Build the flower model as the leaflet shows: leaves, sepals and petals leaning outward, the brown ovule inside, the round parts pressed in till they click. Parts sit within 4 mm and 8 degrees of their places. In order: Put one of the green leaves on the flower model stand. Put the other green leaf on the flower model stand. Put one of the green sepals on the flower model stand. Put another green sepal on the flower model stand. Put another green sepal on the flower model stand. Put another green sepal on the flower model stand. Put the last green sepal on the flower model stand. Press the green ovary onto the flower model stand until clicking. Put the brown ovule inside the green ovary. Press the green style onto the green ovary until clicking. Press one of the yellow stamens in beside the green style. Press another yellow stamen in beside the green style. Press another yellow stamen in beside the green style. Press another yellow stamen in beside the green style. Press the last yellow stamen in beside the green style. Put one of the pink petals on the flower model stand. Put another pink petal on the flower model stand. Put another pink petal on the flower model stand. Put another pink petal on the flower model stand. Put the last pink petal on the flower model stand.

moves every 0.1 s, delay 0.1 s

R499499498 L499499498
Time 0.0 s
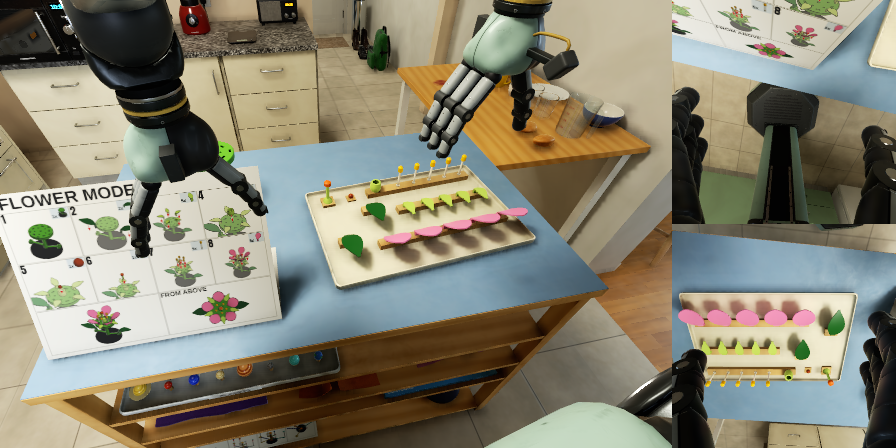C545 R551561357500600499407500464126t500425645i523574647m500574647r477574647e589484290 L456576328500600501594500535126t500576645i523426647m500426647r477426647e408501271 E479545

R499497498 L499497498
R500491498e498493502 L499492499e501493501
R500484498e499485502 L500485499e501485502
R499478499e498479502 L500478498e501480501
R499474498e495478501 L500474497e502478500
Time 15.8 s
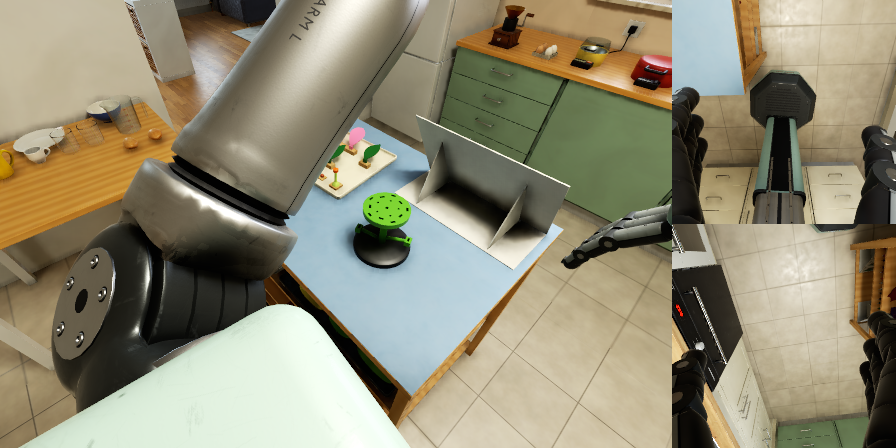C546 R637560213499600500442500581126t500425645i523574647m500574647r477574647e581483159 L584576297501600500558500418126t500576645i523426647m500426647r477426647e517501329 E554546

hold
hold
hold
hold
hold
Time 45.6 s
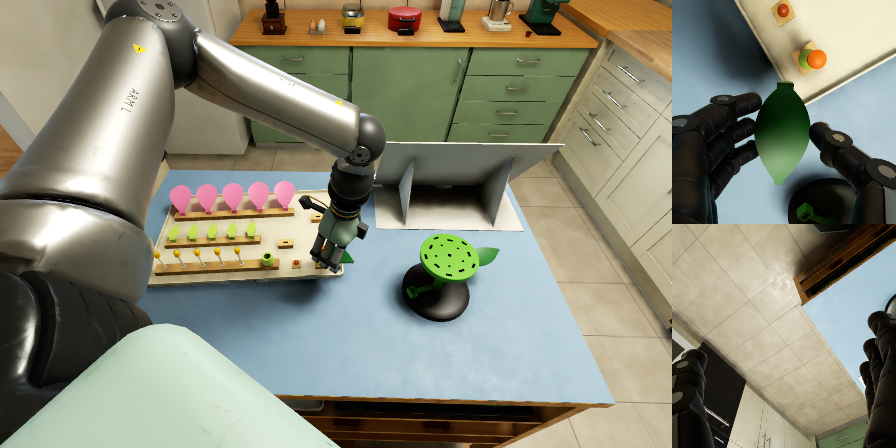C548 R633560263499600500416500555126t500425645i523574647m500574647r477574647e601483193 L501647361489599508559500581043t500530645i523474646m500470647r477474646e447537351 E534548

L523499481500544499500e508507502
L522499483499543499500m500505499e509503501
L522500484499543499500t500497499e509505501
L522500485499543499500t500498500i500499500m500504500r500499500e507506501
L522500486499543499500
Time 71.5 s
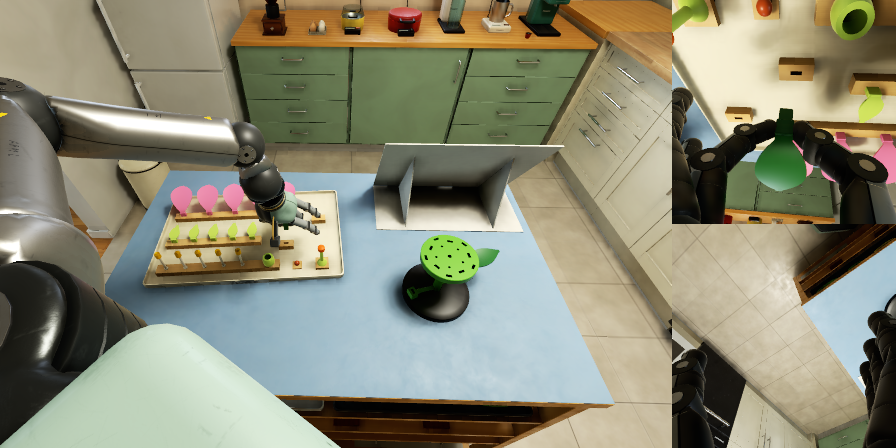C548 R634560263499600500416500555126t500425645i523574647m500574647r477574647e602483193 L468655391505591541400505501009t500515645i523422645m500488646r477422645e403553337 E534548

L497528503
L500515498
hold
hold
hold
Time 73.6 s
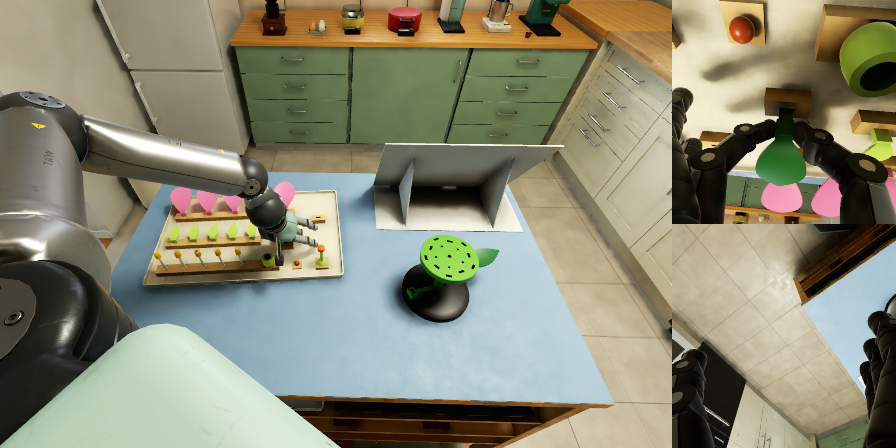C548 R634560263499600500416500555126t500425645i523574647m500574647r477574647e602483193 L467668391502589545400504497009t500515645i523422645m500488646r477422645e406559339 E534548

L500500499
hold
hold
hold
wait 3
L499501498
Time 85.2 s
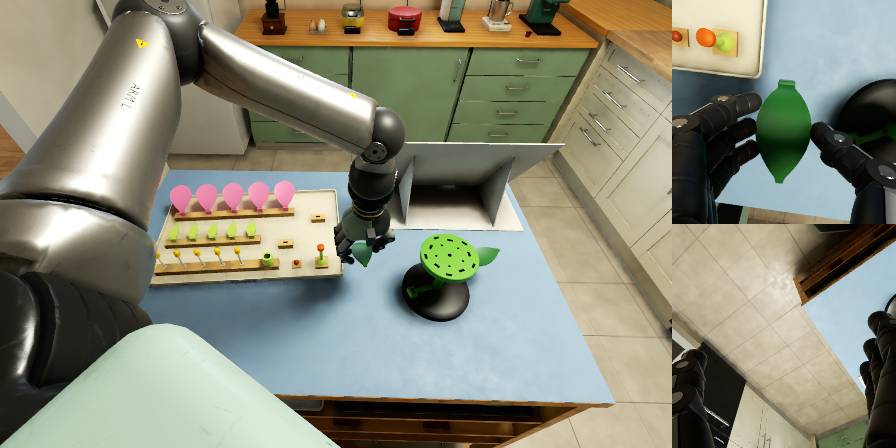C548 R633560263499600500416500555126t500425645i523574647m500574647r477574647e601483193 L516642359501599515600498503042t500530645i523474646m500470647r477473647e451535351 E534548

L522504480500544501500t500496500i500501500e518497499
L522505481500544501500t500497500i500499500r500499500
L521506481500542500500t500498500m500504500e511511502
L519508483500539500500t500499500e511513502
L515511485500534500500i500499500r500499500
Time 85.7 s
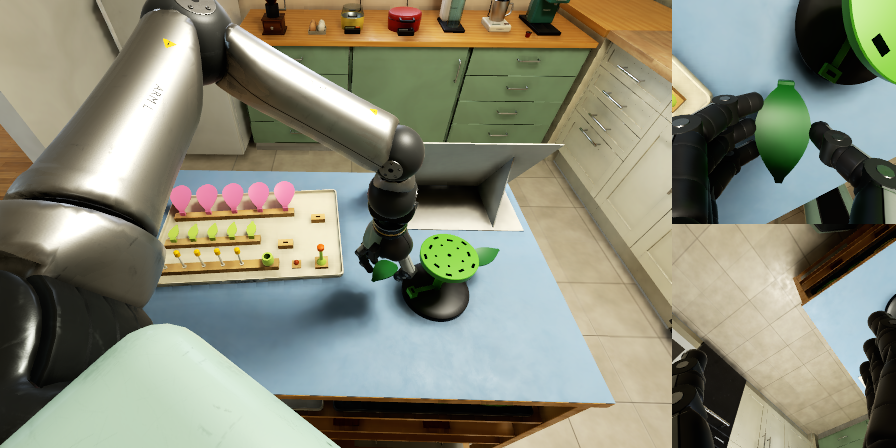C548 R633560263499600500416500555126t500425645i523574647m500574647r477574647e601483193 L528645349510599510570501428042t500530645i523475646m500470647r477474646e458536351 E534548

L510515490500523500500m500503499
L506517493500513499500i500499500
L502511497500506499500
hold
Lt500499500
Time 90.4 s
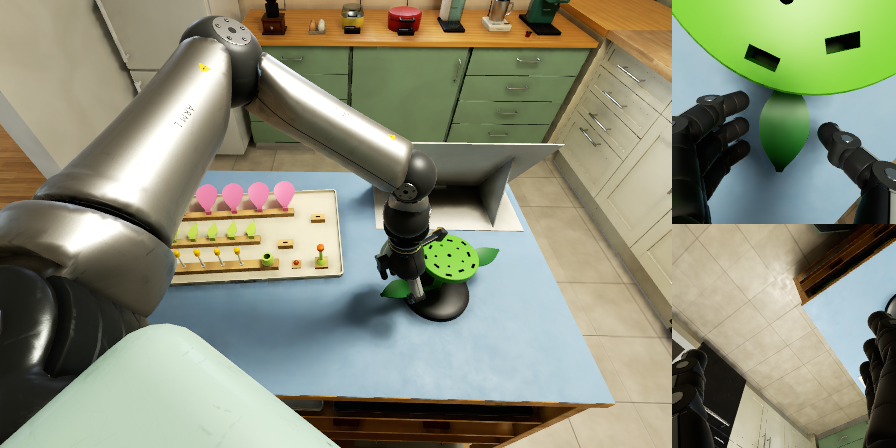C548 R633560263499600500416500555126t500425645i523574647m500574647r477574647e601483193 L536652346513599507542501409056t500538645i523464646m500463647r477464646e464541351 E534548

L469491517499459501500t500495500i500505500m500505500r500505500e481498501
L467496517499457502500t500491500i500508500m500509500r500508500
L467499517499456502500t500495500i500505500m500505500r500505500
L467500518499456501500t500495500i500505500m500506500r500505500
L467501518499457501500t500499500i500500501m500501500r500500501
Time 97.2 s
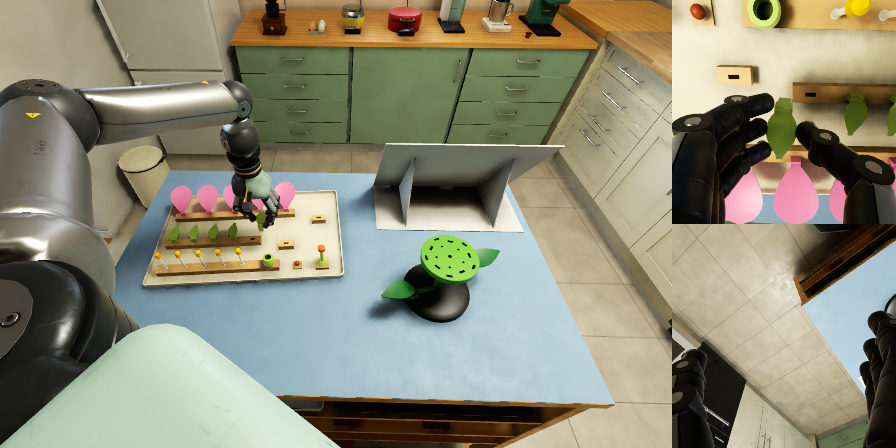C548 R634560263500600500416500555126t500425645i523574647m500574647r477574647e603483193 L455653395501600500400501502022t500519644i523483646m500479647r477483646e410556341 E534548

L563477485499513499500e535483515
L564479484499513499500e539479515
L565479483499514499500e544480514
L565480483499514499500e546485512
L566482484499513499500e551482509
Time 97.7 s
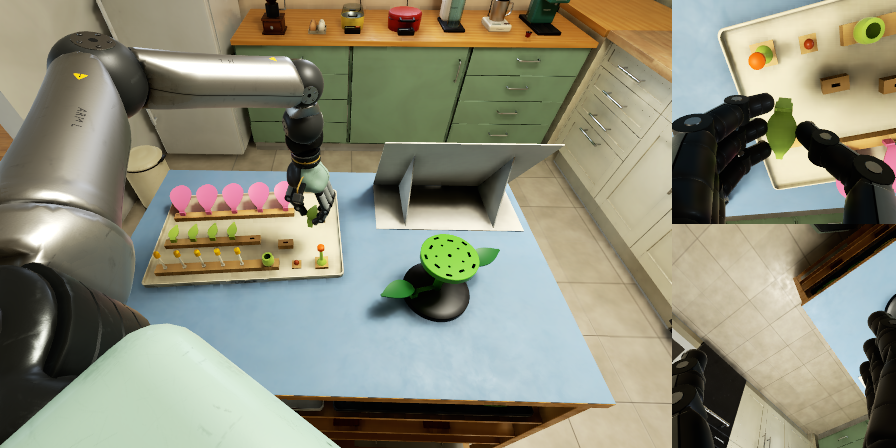C548 R633560263499600500416500555126t500425645i523574647m500574647r477574647e602483193 L489640387501600498404502527022t500519644i523483646m500479647r477483646e428546349 E534548

L565483484500513499500e554482506
L565483484500514499500
L566484484499514499500
L565486484499513499500
L564486484499513499500
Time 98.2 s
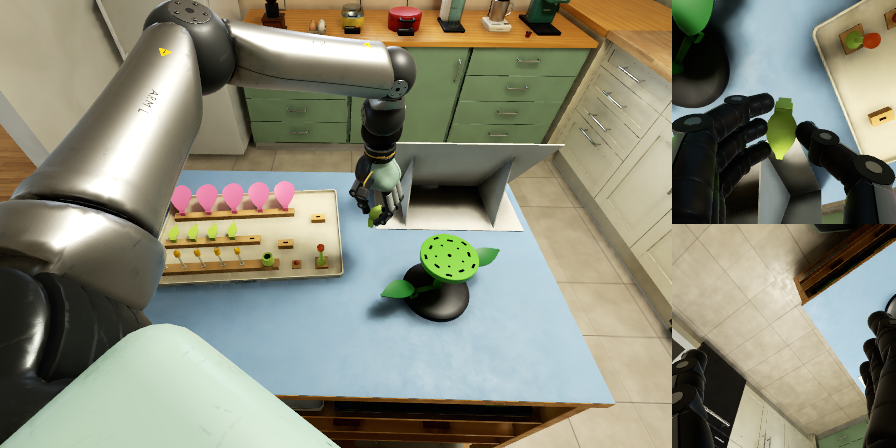C548 R633560263499600500416500555126t500425645i523574647m500574647r477574647e601483193 L525632379502600497414503550022t500519644i523483646m500479647r477483646e457538351 E534548

L566486484499514499500
L566488484500514499500e570498478
L564491484500513499500i500501500m500507498r500501500e571500470
L560494485500512499500
L550499487500510499500
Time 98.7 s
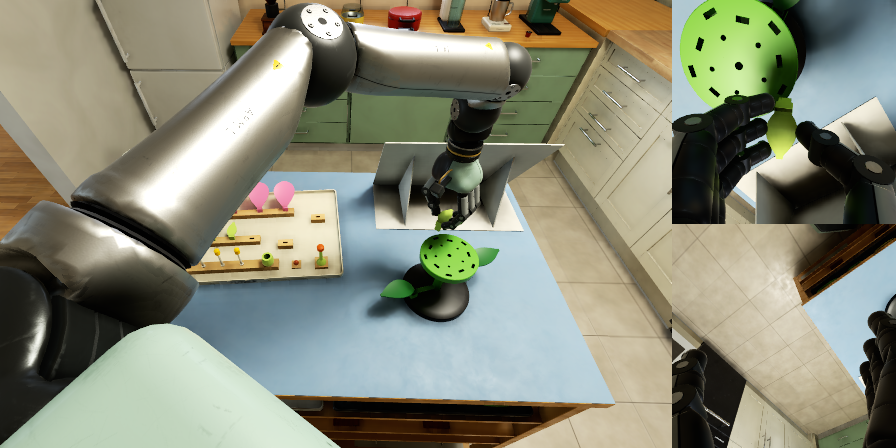C548 R633560263499600500416500555126t500425645i523574647m500574647r477574647e601483192 L561626370502600495429505570022t500519644i523483646m500479647r477483646e492537342 E534548

L534508490500508499500
L517513495500504499500t500498500m500506498
L504510499500501499500m500505498
L499503500i500499500
Lm500504499r500499500
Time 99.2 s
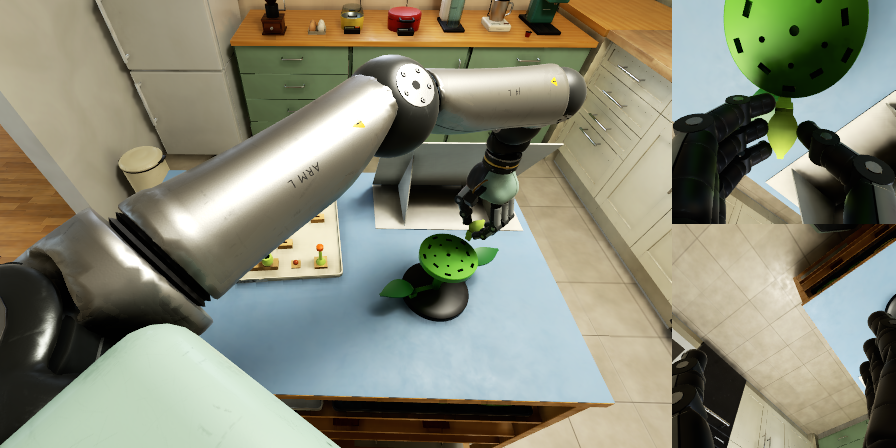C548 R633560263499600500416500555126t500425645i523574647m500574647r477574647e600483193 L574630367502600494436506577022t500520645i523484646m500480647r477484646e512544328 E534548

Lt500498499
Li500499500m500503499
hold
L496500499t500497499m500504499
L494500499t500495499i500501500m500505499r500501500
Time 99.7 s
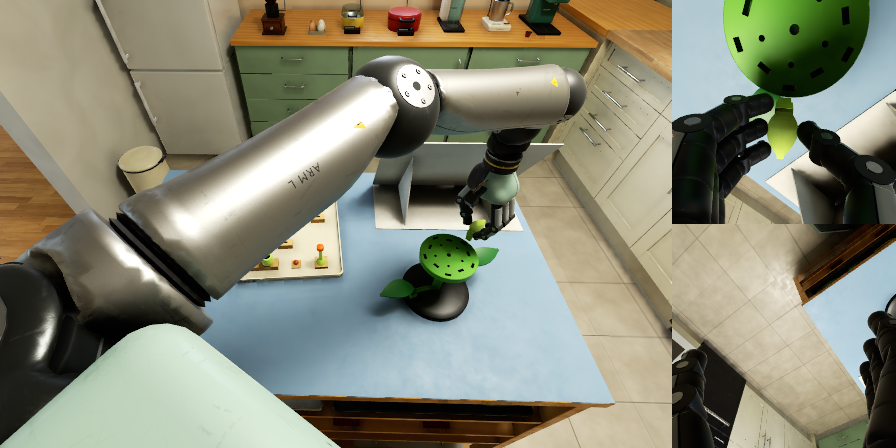C548 R633560263499600500416499555126t500425645i523574647m500574647r477574647e601483193 L575630367502600494436506577023t500520645i523483646m500479647r477483646e512544328 E534548

hold
hold
Li500501500
Lt500498500
L497500498t500499500i500499500m500505499
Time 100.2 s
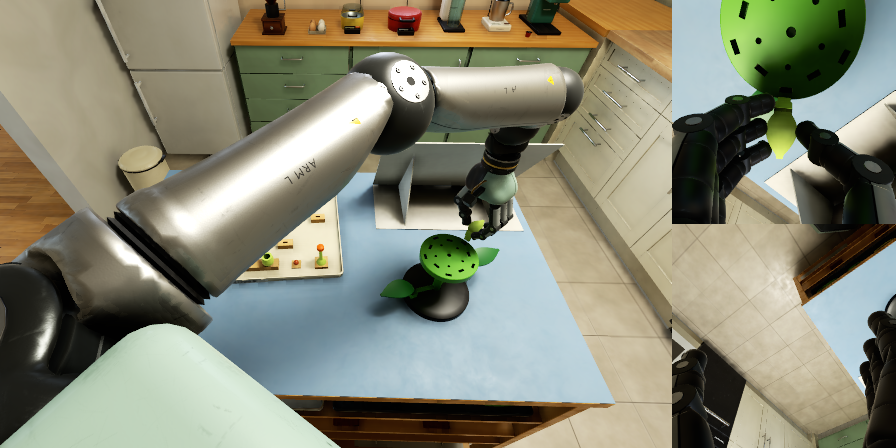C548 R633560263499600500416500555126t500425645i523574647m500574647r477574647e601483193 L574630367502600494436506577022t500519645i523484646m500479647r477483646e511544329 E534548

L494500496m500504499r500499500
L492500495
L493500496t500499499
L496501498
L498501499m500503499
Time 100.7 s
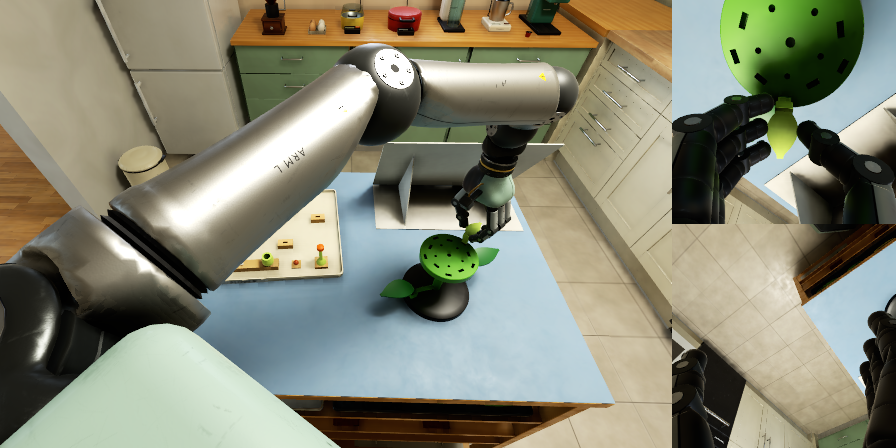C548 R633560263499600500416500555126t500425645i523574647m500574647r477574647e601483193 L573631366502600494436506577023t500520645i523483646m500479647r477482646e508543332 E534548

L498502498
L498504498t500496499i500501500m500504499r500501500
L497504499t500494499m500505499r500502500
Lr500502499
L497500499i500501500
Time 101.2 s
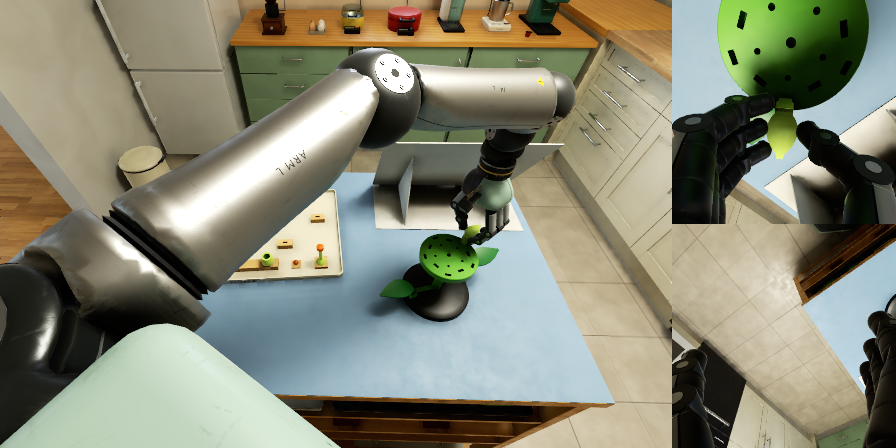C548 R633560263499600500416499555126t500425645i523574647m500574647r477574647e601483193 L572633366502600494436506577022t500519645i523483646m500479647r477483646e508544332 E534548

Lt500497499
Lt500498499i500499500m500505498r500499500
L498500499t500499499
L497503499m500504499
L497505498
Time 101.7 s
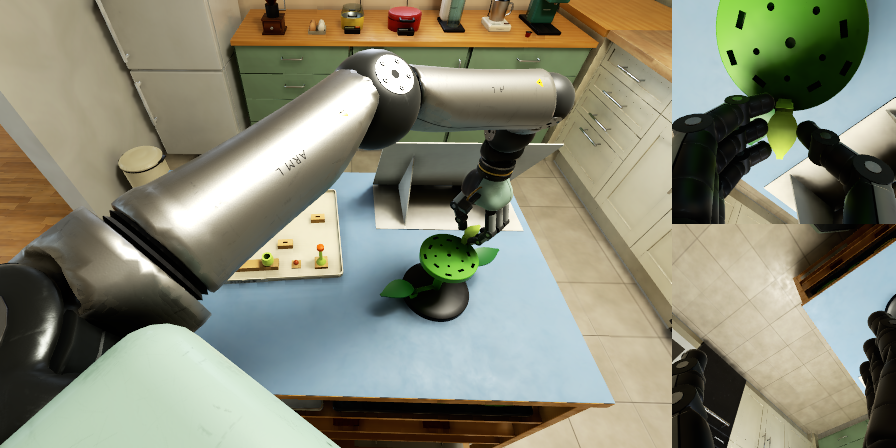C548 R633560263499600500416500555126t500425645i523574647m500574647r477574647e601483193 L572633366502600494436506577022t500520645i523483646m500479647r477483646e508544332 E534548

L497504499t500497499m500504499
L497503499i500501500m500504499r500501500
Lt500499500i500501500m500501500r500501500
Lt500501500i500499500m500499500r500499500
L498500499
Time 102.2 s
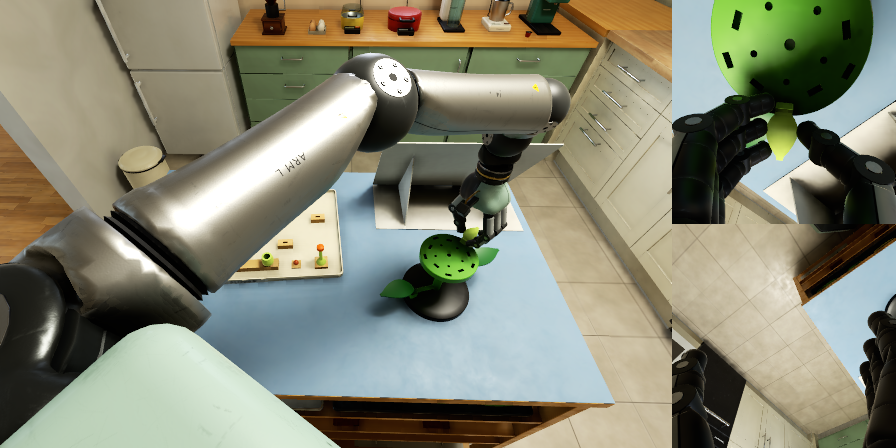C548 R633560263499600500416500555126t500425645i523574647m500574647r477574647e601483193 L572635366502600494436506577023t500520645i523483646m500479647r477483646e508545332 E534548

Lt500502500i500498500m500499500r500498500
Lt500502500i500498500m500499500r500498500
Lt500504500i500496500m500497500r500496500
Lt500506500i500494500m500496499r500494500
Li500494500
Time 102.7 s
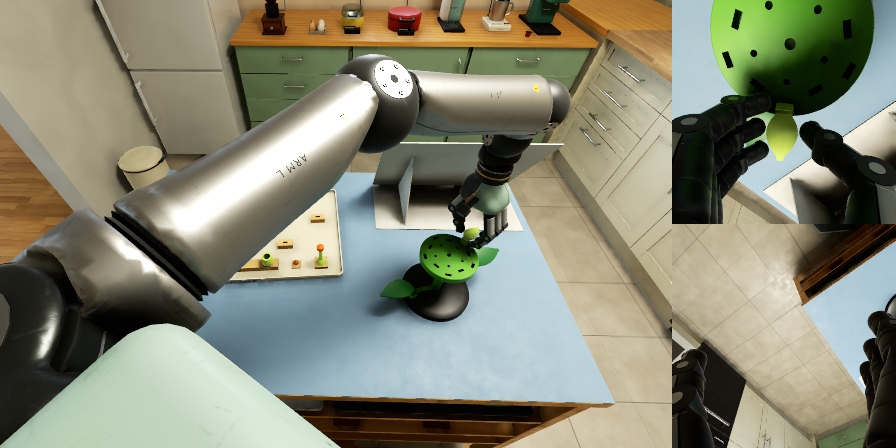C548 R633560263499600500416500555126t500425645i523574647m500574647r477574647e601483193 L572635366502600494436506577029t500523645i523480646m500476647r477480646e508545332 E534548

Lr500496500
L497496499m500499500
L494485499m500501500
L487477501500498500500m500501500
L466482506500494500500
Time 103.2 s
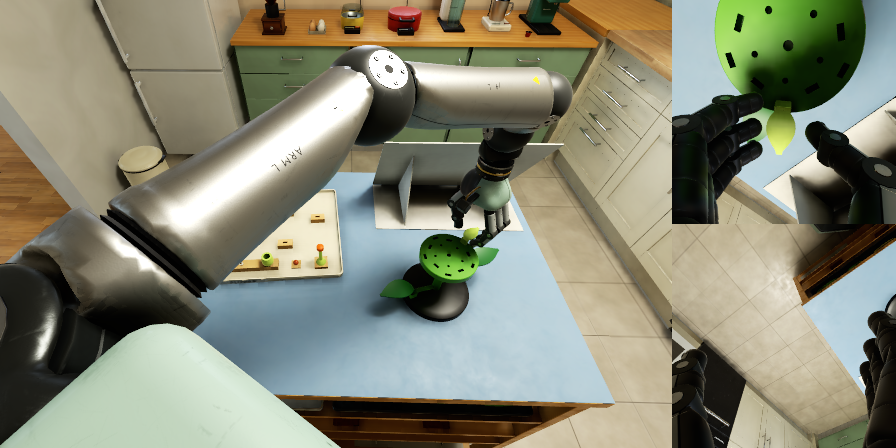C548 R633560263499600500416499555126t500425645i523574647m500574647r477574647e601483193 L571631366502600494436506577035t500527645i523475646m500474646r477475646e507544333 E534548

L445493511501490500500e443481532
L433502514501488500500e436484530
L430507513500488501500
L432510512500488501500
L435511512500488501500
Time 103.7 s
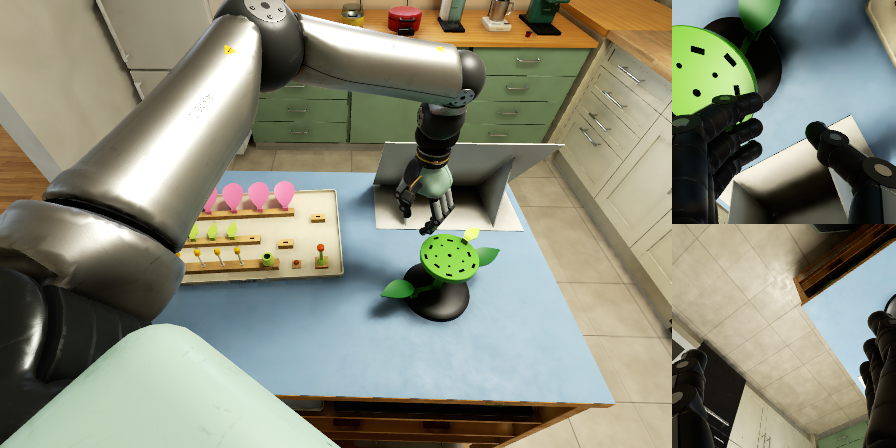C548 R633559263499600500416500555126t500425645i523574647m500574647r477574647e601483192 L542630373502600496422504563035t500527645i523475646m500475646r477475646e478535347 E534548

L434512513500487501500
L435513512500488501500
L434514512500488501500e447506500
L434514513501488501500e451507497
L435514513501488501500
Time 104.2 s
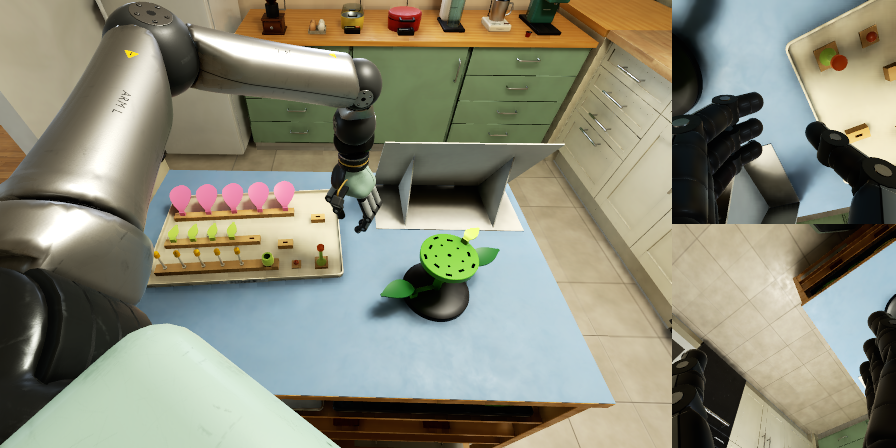C548 R633560263499600500416499555126t500425645i523574647m500574647r477574647e601483192 L506638380502600497410503543035t500527645i523475646m500475646r477475646e445539351 E534548

L435515513500488501500
L436515512500488501500
L436515513501487501500
L435515513501488501500
L435516512501488501500
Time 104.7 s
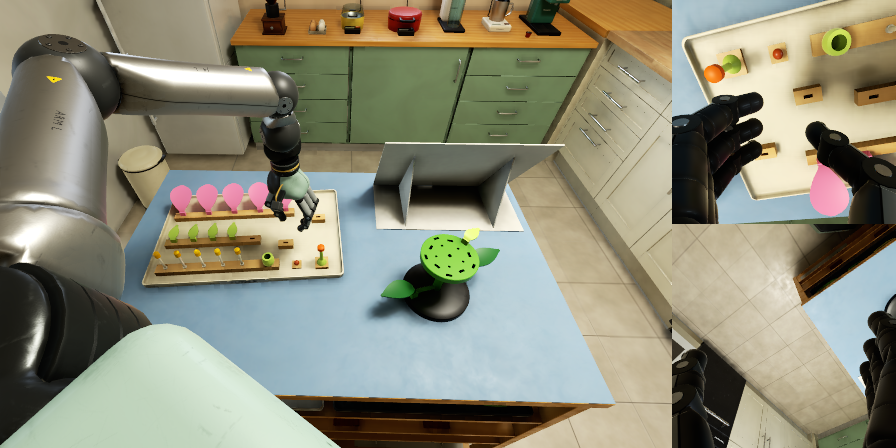C548 R634560263499600500416500555126t500425645i523574647m500574647r477574647e602483193 L471647388501600499402502521035t500527645i523475646m500475646r477475646e420545346 E534548

L437516512501488501500
L439516512501488501500
L444515511501489501500
L453514509501491501500
L464513506501493501500
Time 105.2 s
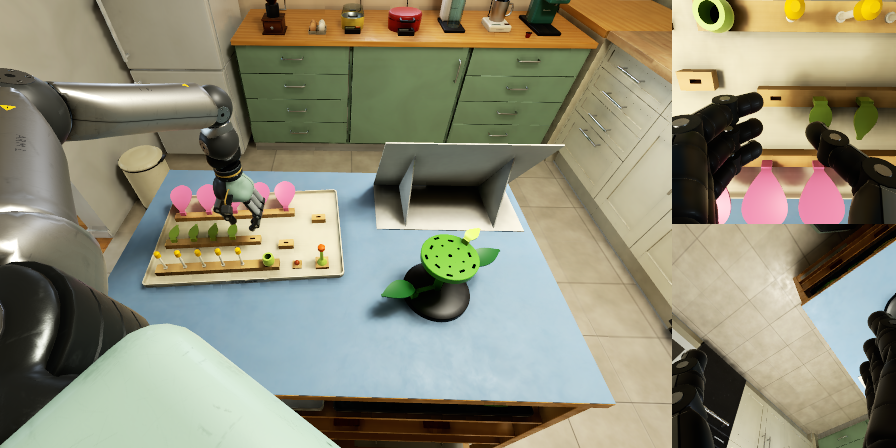C548 R634560263499600500416500555126t500425645i523574647m500574647r477574647e602483193 L438656395501600500400501499035t500527645i523475646m500475646r477475646e405552338 E534548

L476510504500496501500
L489504501500498500500
L497500499
hold
hold
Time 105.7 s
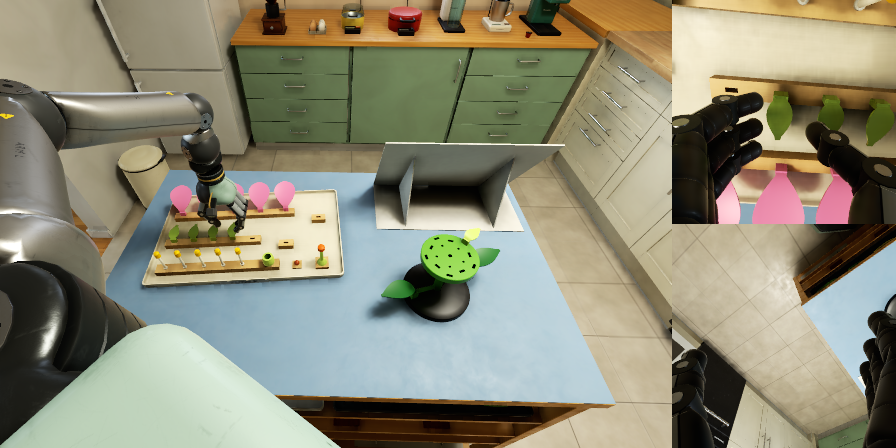C548 R634560263499600500416500555126t500425645i523574647m500574647r477574647e602483193 L429660397500600500400500493035t500527645i523475646m500475646r477475646e403554337 E534548

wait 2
L502499499
L503499499
hold
L501498499
hold
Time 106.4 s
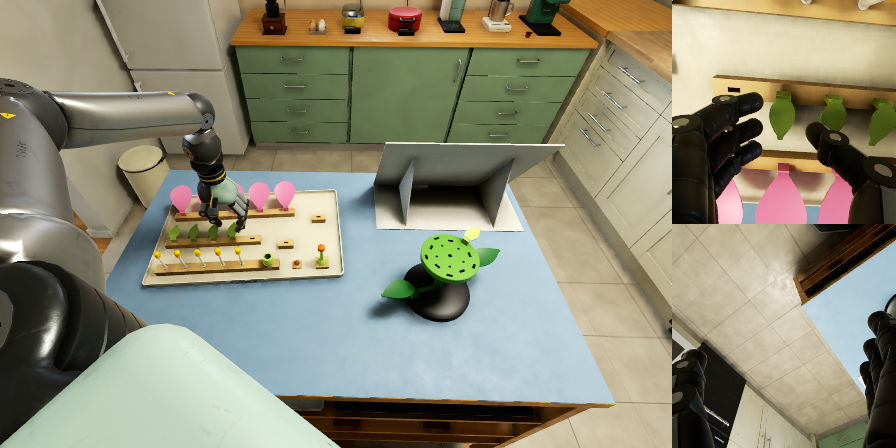C548 R634560263499600500416500555126t500425645i523574647m500574647r477574647e602483193 L430660397500600500400500493035t500527645i523475646m500475646r477475646e403554337 E534548

hold
L501505499
L501512499
L500514499
L500513498
L500509498501501500500
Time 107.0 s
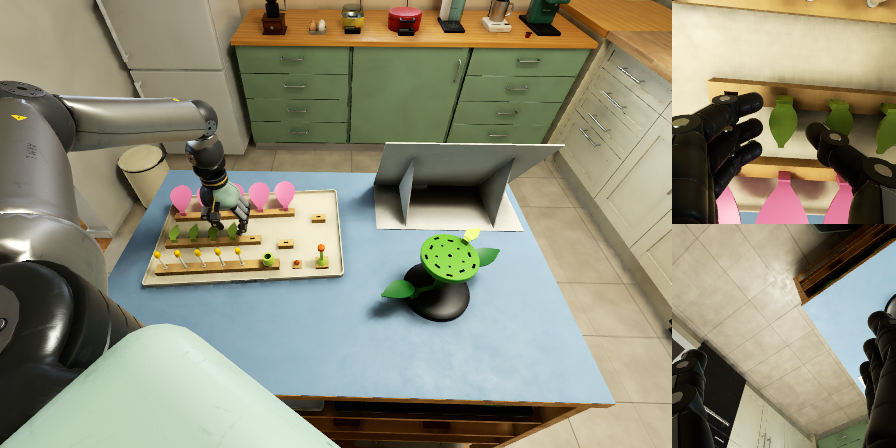C548 R634560263499600500416500555126t500425645i523574647m500574647r477574647e602483193 L430664398500600499400500493035t500527645i523475646m500475646r477475646e405555338 E534548

L500505499
hold
hold
Lt500498500i500501500m500501500r500501500
Lt500495500i500504500m500504500r500504500
Lm500504500
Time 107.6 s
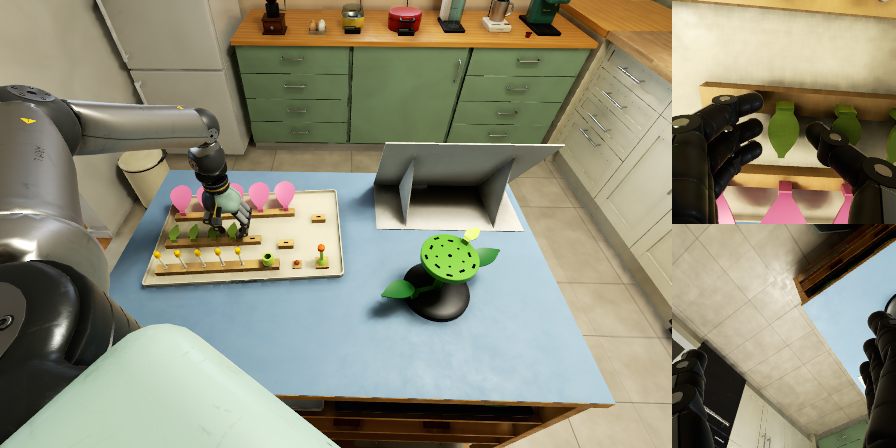C548 R634560263499600500416500555126t500425645i523574647m500574647r477574647e602483193 L430667398500600500400500494034t500527645i523475646m500475646r477475646e406556339 E534548

Lt500495500i500504500m500504500r500504500
Lt500496500i500504500m500504500r500504500
Lt500499500i500499500m500499500r500499500
Lt500496499i500501500m500501500r500501500
Lt500495499i500502500m500503500
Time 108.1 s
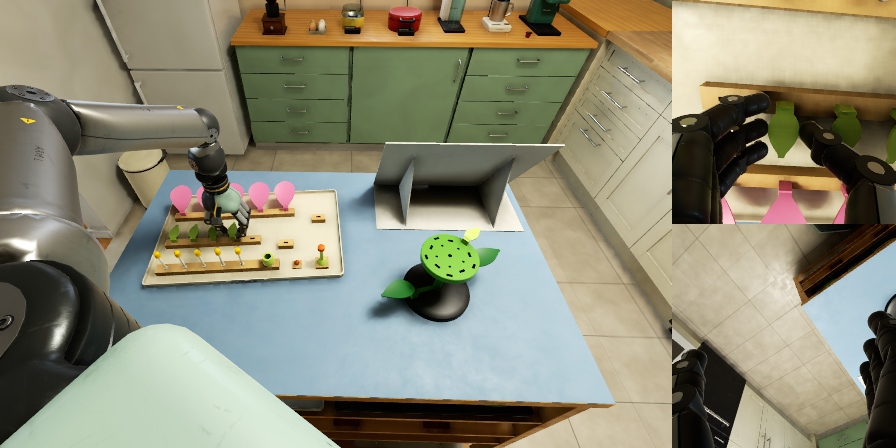C548 R634560263499600500416500555126t500425645i523574647m500574647r477574647e602483193 L430667398500600500400500494024t500521645i523480646m500479646r477480646e406556339 E534548

L500498498r500502500
L500495498t500496499m500504499r500502500
L500490499t500496499i500502500m500505499r500502500
L500485499r500502500
L501483499m500506499
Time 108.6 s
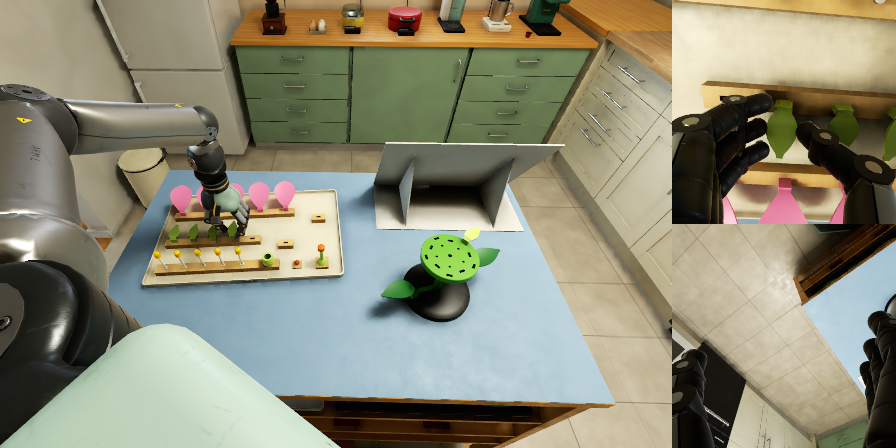C548 R634560263499600500416500555126t500425645i523574647m500574647r477574647e602483193 L430666398500600500400500494022t500519644i523482646m500479647r477481646e405556338 E534548

L501488498t500496499i500501500m500507498
Lr500501500
Lm500506498
Lt500497499m500505499
L501498499t500498500r500499500
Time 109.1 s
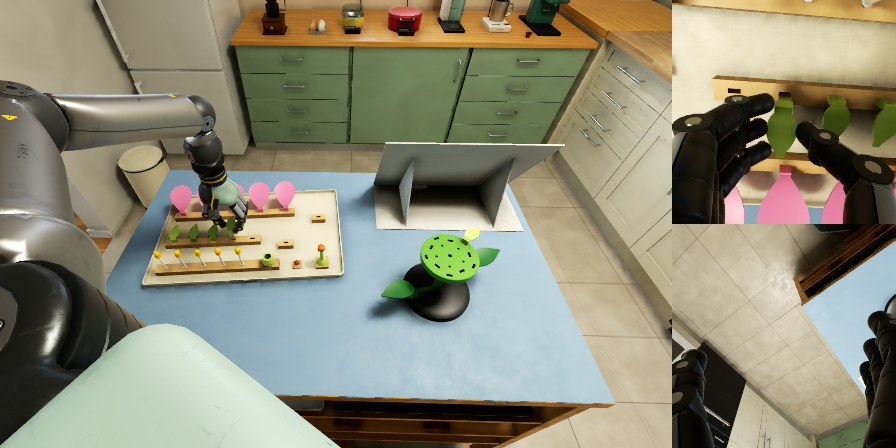C548 R634560263499600500416500555126t500425645i523574647m500574647r477574647e602483193 L430661398500600500400500494022t500519645i523483646m500479647r477483646e403554337 E534548

L510491497500499500500i500499500
L521484494500498500500m500504499
L536481491500497500500t500498499
L549481489499496499500t500499499
L558481487499496499500r500499500
